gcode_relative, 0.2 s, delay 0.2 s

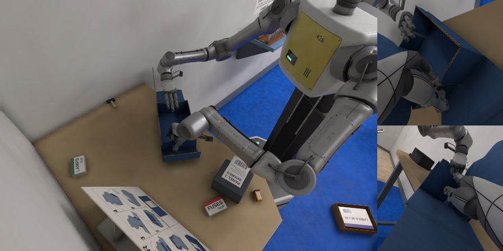R 594 -205 -10, 5 51 -86, 10 85 51, 41, tips 30 105 101, 26 159 100, 4 166 110, -16 162 98. L 660 65 41, 40 10 -91, 13 98 17, 0, tips 18 -43 122, 20 -57 123, 7 -48 68, -11 -47 60. Base. Camera 776 581 814, -21 -60 -77, -96 28 4

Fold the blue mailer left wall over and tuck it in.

T1 G91 G1 X0.0 Y0.0 Z0.0 A0.0 B0.0 C0.0 S25.8
T1 M100 (index) 0.4 -2.6 2.0
T1 M100 (ring) -1.9 -1.9 1.8
T2 G91 G1 X0.2 Y0.2 Z4.4
